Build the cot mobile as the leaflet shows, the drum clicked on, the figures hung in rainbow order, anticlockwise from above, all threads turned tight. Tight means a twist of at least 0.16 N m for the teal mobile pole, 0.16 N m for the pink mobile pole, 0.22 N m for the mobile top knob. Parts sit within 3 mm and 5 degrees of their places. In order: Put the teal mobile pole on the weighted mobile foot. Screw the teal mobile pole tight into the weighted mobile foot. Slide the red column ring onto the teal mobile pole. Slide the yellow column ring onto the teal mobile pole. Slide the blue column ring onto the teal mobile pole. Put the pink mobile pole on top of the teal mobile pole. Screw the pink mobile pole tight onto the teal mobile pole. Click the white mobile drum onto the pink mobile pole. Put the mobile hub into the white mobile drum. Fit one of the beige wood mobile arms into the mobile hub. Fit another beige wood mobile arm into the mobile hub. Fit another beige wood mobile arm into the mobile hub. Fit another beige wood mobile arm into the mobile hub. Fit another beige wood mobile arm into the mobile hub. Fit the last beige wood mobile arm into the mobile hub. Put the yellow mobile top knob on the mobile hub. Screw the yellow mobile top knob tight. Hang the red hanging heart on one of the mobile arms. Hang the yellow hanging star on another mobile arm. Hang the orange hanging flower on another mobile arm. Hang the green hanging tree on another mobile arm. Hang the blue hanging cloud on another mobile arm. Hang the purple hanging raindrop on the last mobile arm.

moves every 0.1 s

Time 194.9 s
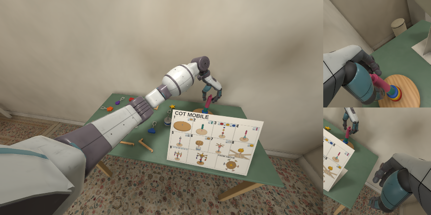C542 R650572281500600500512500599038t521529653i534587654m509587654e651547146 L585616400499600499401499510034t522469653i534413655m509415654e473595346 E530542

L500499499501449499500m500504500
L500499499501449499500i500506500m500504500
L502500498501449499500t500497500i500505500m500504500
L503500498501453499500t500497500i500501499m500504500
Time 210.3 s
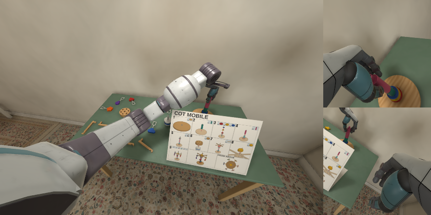C542 R650573281500600500512500599038t521529653i534587654m509587654e651547146 L585616399500600500436500423022t521462653i533419654m509421654e470607340 E530542

Lt501490497i499504499
Lm499506498
L500500500500511500500t500494499i500502500m500504499
L500500500500530501500t500495499
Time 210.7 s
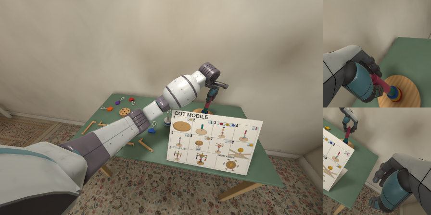C542 R650573281500600500512500599038t521529653i534587654m509587654e651547146 L585616399500600500428500430020t522461653i533420654m509421654e470607340 E530542

L499500501500545500500m500504499
L498500502500550500500t500493498i500502499
L499500502499551500500t500492498i500503499m500506498
L500500502499550500500t500491498
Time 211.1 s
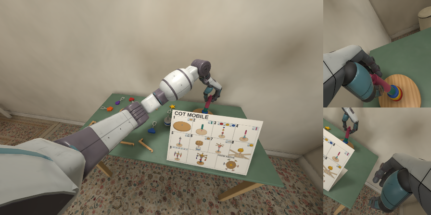C542 R650572281500600500512500599038t521529653i534587654m509587654e651547146 L585616400499600501400499492020t522461652i534420654m509421654e468599345 E530542

L500500502499550500500i499504499
L500500502499551500500
L500500502499552500500t499493498i499503499m500504498
L501501501499548501500t500498500i500501500m500502500e548448505
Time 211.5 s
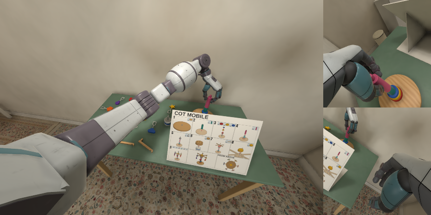C542 R650573281500600499512500599038t521529653i534587654m509587654e651547146 L585616400501600501419501559020t523461653i533420654m509421654e481586348 E530542

L501501501499542501500t500501500i501500500m499500500
L501500501500534502500m500499500
L500500500500509501500t500501500i500499500
L499499500500481501500t500501500m501498500e473520505
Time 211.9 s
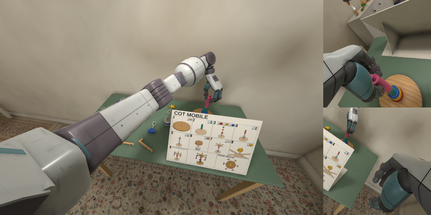C542 R650573281500600500512500599038t521529653i534587654m509587654e651547146 L585616401500600500440500580023t523463653i534419654m509420654e496570348 E530542

L496501500500464501500t500502500i499497500m500497500
L497499499500455500500t500503500i500496500m500496500e448547501
L499500497500450499500e454555492
L500500497500447499500e466558482
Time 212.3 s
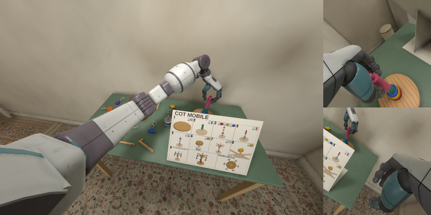C542 R650573281500600500512500599038t521529653i534587654m509587654e652547146 L585616400499600500404499529030t523466653i534415654m509416654e478588348 E530542

L501500497500447499500t499499500i500501500m500501500
L501499498500447498500t499495500i500505500m500505500
L500499498501447498500t499496500e486530485
L500500498501446499500i500505500m500505500
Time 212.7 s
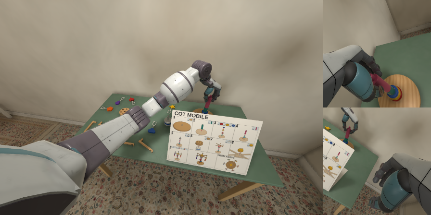C542 R650573281500600500512500599038t521529653i534587654m509587654e652547146 L585617399499600499409499458023t522462653i534419655m509420655e470604342 E530542

L502499497501446499500t500501500i499500500m500501500
L502499498501461499500t500497499i499502499m500502499
Lt501492498i499504499m499504498
Lt501489498i500505499m499506498
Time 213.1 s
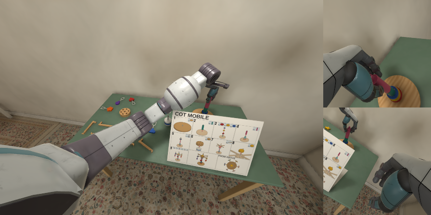C542 R650573281500600500512500599038t521529653i534587654m509587654e651547146 L585616399501600499435500424021t522462653i533420654m509420654e472609338 E530542

L500500500501499501500t501490498
Lt500492498
Lt500494498i499503499m500504498
hold
hold
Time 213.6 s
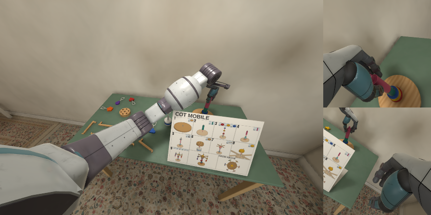C542 R650573281500600500512500599038t521529653i534587654m509587654e651547146 L585616399500600500436500423020t522461653i533421654m509421654e473609337 E530542

L500500500500502500500t501488497i499505499m500506498
L500500500500505500500t501484495i499507498m500508497
L500500500500513500500
L499500500500523500500t501484495
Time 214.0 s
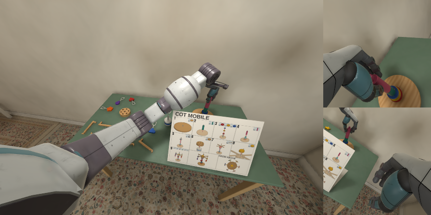C542 R650573281500600500512500599038t521529653i534587654m509587654e651547146 L585616399499600500430500429019t522460652i533421654m509421654e472609338 E530542

L499500501500530500500i499507498
L499500501499532500500t501483495i499508498m500509497
L499500501499532500500t501481494i499509497
L499500501499533499500t501478493i499511497m499511496
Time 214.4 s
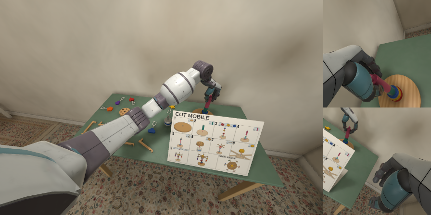C542 R650573281500600500512500599038t521529653i534587654m509587654e651547146 L585616399499600500407499464018t522460652i533421654m509421654e469604341 E530542

L500500501499533500500t501477493
L500501502499533500500
L500501502500532500500m500512496
L500501502500532500500
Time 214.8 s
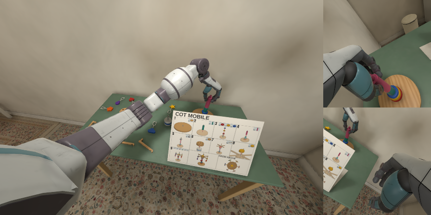C542 R650573281500600500512500599038t521529653i534587654m509587654e651547146 L585616400500600500400500504018t522459653i534421654m508422654e473597345 E530542

L500501502500532501500
L501501501499533501500
L500501501499525501500
L500501500t497478492i498513496m500510496
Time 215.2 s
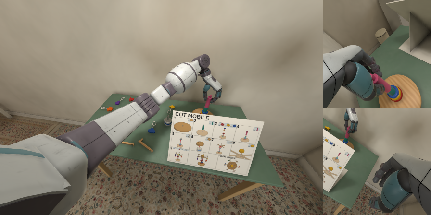C542 R650573281500600500512500599038t521529653i534587654m509587654e651547146 L585616400500600500413500549017t526459653i534421654m508423654e482587347 E530542

L499501500500503500500
L499500500500500500500
hold
hold
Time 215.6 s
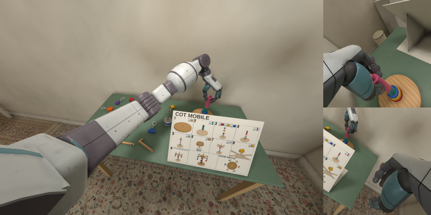C542 R650573281500600500512500599038t521529653i534587654m509587654e651547146 L585616401501600500414501551017t526459653i534420654m508423654e483587347 E530542

Lt494478492m500509496
hold
L500500500500502500500
L500501501500510500500
L500501501500516501500
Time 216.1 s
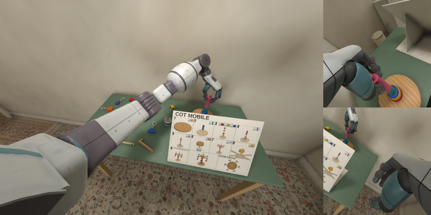C542 R650573281500600500512500599038t521529653i534587654m509587654e651547146 L585616401501600500416501555017t525459653i534420654m508423654e485585347 E530542

L500501500500513501500t493479492
L500501500
hold
hold
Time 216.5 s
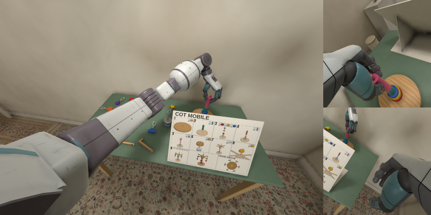C542 R650573281500600500512500599038t521529653i534587654m509587654e651547146 L585616401500600500423500564016t525459653i534420654m508423654e488582348 E530542

L500501500500502501500
L500501500500506501500
L500501500500509500500t492479492
L500501500500508500500
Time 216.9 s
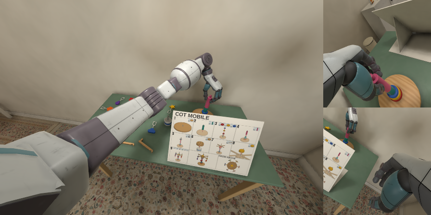C542 R650573281500600500512500599038t521529653i534587654m509587654e651547146 L585616401500600500427500568016t525459653i534420654m508423654e490580348 E530542

hold
hold
L500501501500505501500
L501501501500509501500
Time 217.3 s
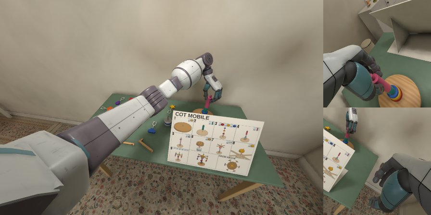C542 R650573281500600500512500599038t521529653i534587654m509587654e651547146 L585616401500600500430500571016t524459653i534420654m508423654e492578348 E530542

hold
L500501501501504500500t491479492m501508497
hold
hold
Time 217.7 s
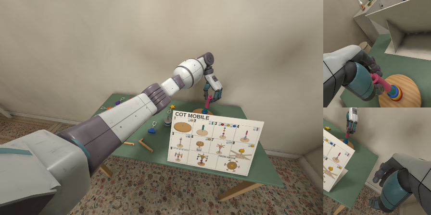C542 R650573281500600500512500599038t521529653i534587654m509587654e651547146 L585616401500600500435500576017t523459653i534420654m508423654e494575347 E530542

L500501500500499501500t494484495i498511497m501506498
L500501500500497501500t498495498i499504499m500502499
L499502500500497501500t501500500i500499500m499500500
L498502500500498500500t501500500m500499500
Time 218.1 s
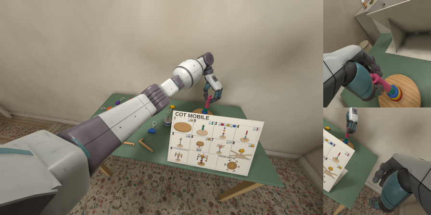C542 R650573281500600500512500599038t521529653i534587654m509587654e651547146 L585616401500600500432500573019t523460653i535419655m508423654e493577347 E530542

L498501499500498500500t501500500i500499500m500499500
Lt500501500m500499500
L499501500t500503500i500497500m500497500
Lt499508500i499494500m501494500
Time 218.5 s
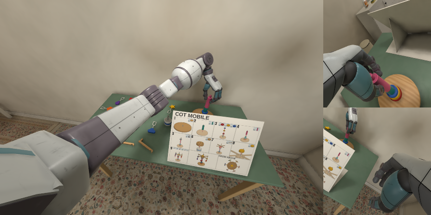C542 R650573281500600500512500599038t521529653i534587654m509587654e651547146 L585617401500600500431500572023t523462653i535417655m508420654e492578347 E530542

Li499494500m501493500
Lt499505500i499498500m502494500
Li500501500m501498500
L501497500t499503500i500501500m500499500
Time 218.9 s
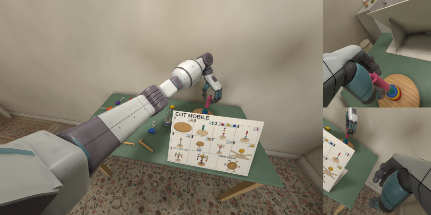C542 R650573281500600500512500599038t521529653i534587654m509587654e651547146 L585617401500600500431500572035t522468653i534413655m509413654e492578347 E530542

L501491500
L499481499e495491505
L496469498e489483510
L487466494499502501500t500504500i500496500m500497500e482484512
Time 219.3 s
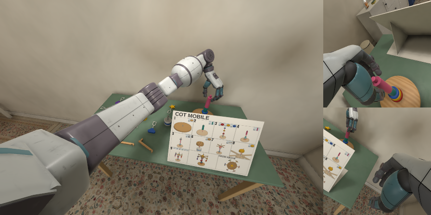C542 R650573281500600500512500599038t521529653i534587654m509587654e651547146 L584610400499600500431500572037t521471653i534413655m509413654e490574349 E530542

L476472488498505502500t500507500i500493500m500493500e477495510
L463486482497507504500t500510500i500490500m500490500e469509508
L454495479496508505500t500511500i500490500m500489500e456510510
L448503477496508505500t500509500i500492500m500492500e445504513
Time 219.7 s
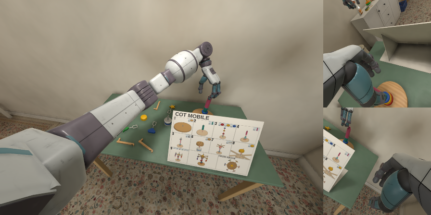C542 R650573281500600500512500599038t521529653i534587654m509587654e651547146 L571602394495600498437498578057t521481653i534403655m509402654e477575353 E530542

L445507477496507505500e438499512
L445509479497504504500e439503507
L446514482498501504500e443511501
L448521487499496502500e442518496
